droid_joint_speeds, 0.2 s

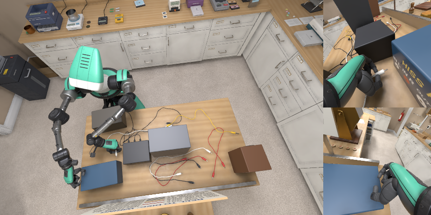R joints 121 10 -79 40 70 -70 58, 799 -68 123, 12 32 -94, 94 -34 0, 14, tips 17 26 106, 17 68 108, 7 43 74, -10 40 66, -21 39 59. L joints 134 11 -114 75 86 -104 156, 648 109 27, 33 3 -94, 9 -100 0, 0, tips 19 -36 106, 18 -57 108, 6 -45 62, -10 -43 56, -22 -42 51. Torso joints 103. Base. Camera 841 479 1110, -43 0 -90, 11 99 -5

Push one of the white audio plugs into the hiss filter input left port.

[-0.05, 0.03, -0.01, 0.07, -0.03, 0.03, 0.04, 0.85, 0.000, 0.000, 0.000, 0.000, 0.000, 0.000, 0.000, 0.000, 0.000, 0.000, 0.000, 0.000, 0.000, 0.000, 0.000, 0.00, 0.00, 0.00, 0.00, 0.00, 0.00, 0.00, 1.00, 0.000, 0.000, 0.000, 0.000, 0.000, 0.000, 0.000, 0.000, 0.000, 0.000, 0.000, 0.000, 0.000, 0.000, 0.000, 0.000, 0.000, 0.000, 0.00]
